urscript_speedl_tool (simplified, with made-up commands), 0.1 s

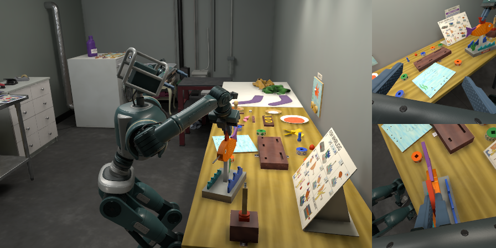R 156 456 1243, 21 84 50, 90 3 -43, 7. L -48 368 1869, 76 27 -58, -64 44 -63, 110. Base. Camera 709, -1 32 95, 100 3 0

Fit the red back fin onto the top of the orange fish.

right: speedl(in_tool([-0.009, -0.006, 0.012, -0.05, 0.03, -0.03]), a=5)
right: rq_move(254)
left: speedl(in_tool([0.000, 0.000, 0.000, 0.00, 0.00, 0.00]), a=5)
left: rq_move(0)
set_base([0.000, 0.000, 0.00])
